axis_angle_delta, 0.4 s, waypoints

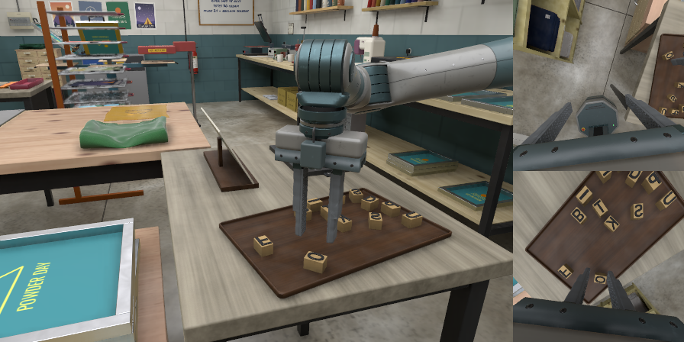R 639 -430 59, -1 0 -100, -41 91 1, 41. L 565 -98 219, 0 0 -100, 0 -100 0, 128. Base. Camera 1047 -86 361, -59 -72 -35, -77 64 -1

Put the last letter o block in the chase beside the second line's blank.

right position: 2.1 1.9 -0.7; rotation: -0.08 -0.36 -0.93 1.8
left position: 0.0 0.0 0.0
base: 0.0 0.0 0.0
